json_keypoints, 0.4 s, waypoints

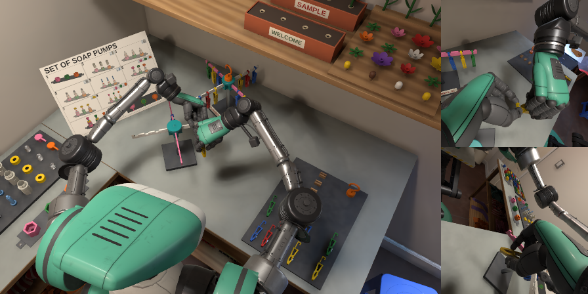R 520 47 205, 4 30 -95, -70 69 19, 6, tips 16 31 124, 16 61 125, 7 44 67, -10 42 59, -22 41 54. L 562 78 239, -62 -43 -65, -69 70 20, 0, tips 15 -36 124, 16 -58 125, 7 -44 64, -10 -41 57, -21 -40 51. Base. Camera -103 -246 1181, 54 20 -82, 35 -94 0
{"right": {"points": [515.5, 10.6, 319.6, 529.0, 37.8, 202.7, 510.5, 55.9, 207.8], "thumb": [15.7, 31.2, 124.1], "index": [15.8, 60.9, 125.1], "middle": [6.7, 44.3, 66.5], "ring": [-10.1, 42.0, 59.2], "little": [-21.9, 40.7, 53.8]}, "left": {"points": [637.0, 129.2, 316.9, 555.2, 84.7, 240.6, 568.9, 70.7, 236.7], "thumb": [15.0, -36.4, 124.2], "index": [15.8, -57.9, 125.2], "middle": [6.9, -44.0, 64.1], "ring": [-10.1, -41.4, 56.9], "little": [-21.4, -40.4, 51.5]}, "base": [0.0, 0.0, 0.000]}

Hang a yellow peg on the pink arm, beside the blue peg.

{"right": {"points": [515.8, 9.6, 323.1, 529.6, 36.6, 206.2, 510.7, 55.1, 211.4], "thumb": [15.8, 31.5, 124.0], "index": [15.7, 61.8, 125.2], "middle": [6.6, 44.2, 66.6], "little": [-21.3, 40.8, 53.0]}, "left": {"points": [636.9, 129.4, 318.1, 555.7, 85.0, 241.0, 569.8, 70.6, 237.1], "thumb": [16.7, -47.4, 120.3], "index": [17.8, -46.3, 121.2], "middle": [6.9, -45.0, 62.2], "ring": [-10.4, -41.6, 56.6], "little": [-21.0, -40.4, 51.2]}, "base": [-0.4, -0.2, 0.000]}
